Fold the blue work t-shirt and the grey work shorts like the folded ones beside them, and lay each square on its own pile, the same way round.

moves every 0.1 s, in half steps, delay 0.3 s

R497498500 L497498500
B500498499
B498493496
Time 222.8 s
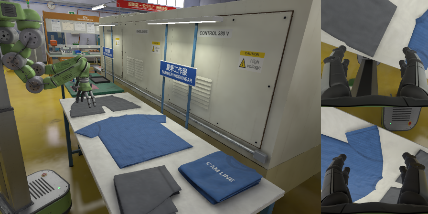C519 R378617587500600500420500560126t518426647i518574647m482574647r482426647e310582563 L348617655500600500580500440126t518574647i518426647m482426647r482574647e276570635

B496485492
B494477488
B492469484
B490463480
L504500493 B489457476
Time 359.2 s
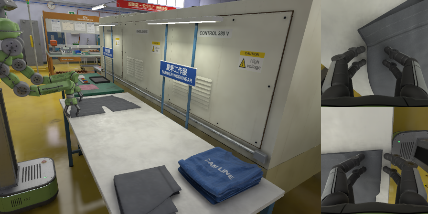C519 R329663642503600502412504453044t518470647i518530646m482529646r482471647e264600597 L301663736504600500600496507043t518530646i518471646m482471646r482529646e234603695

R497504497501500496500t500505500
Rt500505500m500496500r500505500 L497504497500500497500t500496500i500504500m500504500r500496500
R498504499501500498500t500505500i500496500m500496500r500505500 L497504497500500497500t500496500i500504500m500504500r500496500
R501504498501500498500t500505500i500496501m500496501r500505500 L498504499500500497500i500504500m500504500r500496500
R500504497503500497500t500505500m500496501r500505500 L498504499500500497500t500496501i500504501m500504501r500496501
Rt500505500i500496501m500496501r500505500 L498504499501500496500t500496501i500504501m500504501r500496501
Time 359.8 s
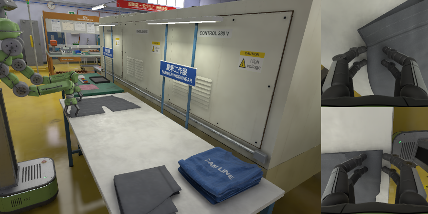C519 R329663642505600503412506453034t518476647i518526646m482526646r482475647e263601596 L301663736506600500600494507035t518525646i518474646m482474646r482525646e233604694

R498506499501500496500t500505500i500495500m500495500r500505500 L498504499501500496500t500496500m500504500r500495500
R498506499501500496500t500505500i500495500m500495500r500505500 L500504497501500496500t500494500i500505500m500505500r500494500
R498506499501500496500t500505500i500495500m500495500r500506500 L500506497500500494500t500494500i500505500m500505500r500494500
R501506498504500495500t500505500i500495500m500495500r500506500 L498504499500500494500t500495500i500505500m500504500r500494500
R501506498505500494500t500505500i500495500m500496500r500506500 L498504499500500494500t500495499i500505500m500504500r500494499
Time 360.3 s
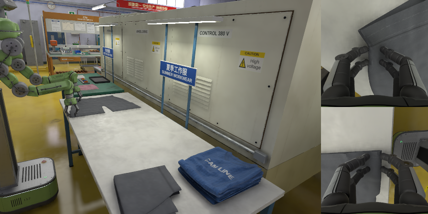C519 R329663642507600504412508453021t518483647i518520647m482521647r482482647e262601596 L301663736508600501599492507025t518519647i518478647m482479646r482520647e232604694

R500506497502500494500t500505500m500496501r500506500 L498504499500500494500t500494499i500504500m500504500r500494499
R498506499501500496500t500505500i500496501m500496501r500506500 L498504499500500494500t500495500i500504501m500504501r500494500
Rt500506499i500496500m500496500r500506499 Lt500496500i500504500m500504500r500495500
R498506499501500498500t500506499i500495500m500495500r500507499 Lt500496500i500504500m500504500r500495500
Rt500506500i500495500m500495500r500506500 Lt500496500i500505500m500505500r500494500
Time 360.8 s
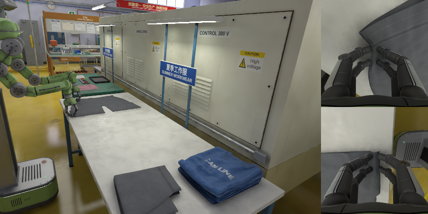C519 R329663642511599506412513453008t518490647i518514646m482515646r482489647e259601594 L301663736513599501599487507010t518510646i518485646m482485646r482511646e230605693

Rt500505500i500495500m500495500r500506500 Lt500496500
Rt500502500i500494500m500494500r500507500 Lt500496500i500504500m500504500r500494499
Rt500501499i500498499m500493499r500506499 Lt500495500i500505500m500506500r500493499
R498506496m500492499r500503499 L497504497t500494500i500506500r500497499
R497500495499500502500t500510496i500489495m500489495r500512494 L495496496500500503500t500498499i500502499m500502499r500496498
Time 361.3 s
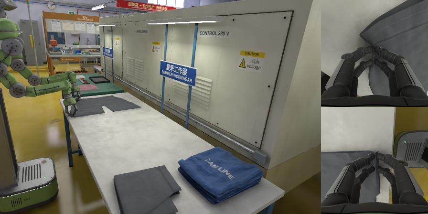C519 R329663642512599507413514454002t518495648i518512648m482512648r482494648e259601593 L302663736514599501599486507001t518506647i518489647m482490647r482507648e229605692

R494490495497500503500t500519490i500475487m500475486r500527484 L492488493499500504500t500486493i500518491m500518491r500480490
R487482491496500505500t500527483i500463477m500464476r500538473 L487480491500500506500t500476486i500532481m500531481r500466479
R480478486496500507500t500528482i500461475m500462474r500540471 L479476487499500507500t500470481i500541473m500540473r500458470
R469478478496502507500 L469476478499500507500
R464480477496500505500 L464480474499500507500
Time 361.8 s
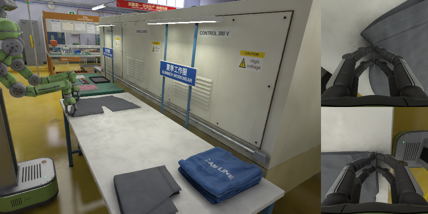C519 R329661641511599506412512453000t518496647i518511647m482510647r482495648e258601593 L301661735512599501599488507000t518505648i518489648m482490647r482506648e229605692

R475488484497500503500 L476488482
L491496492
hold
R500500500
hold
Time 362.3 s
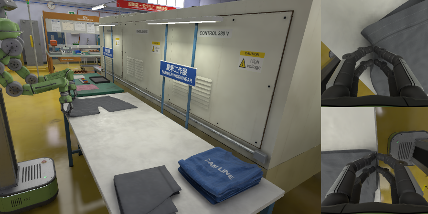C519 R322657637507600503412507453000t518496647i518511647m482510647r482495647e255599591 L294657731508600500599492507000t518504647i518489648m482490647r482506648e225605689

hold
hold
hold
hold
hold
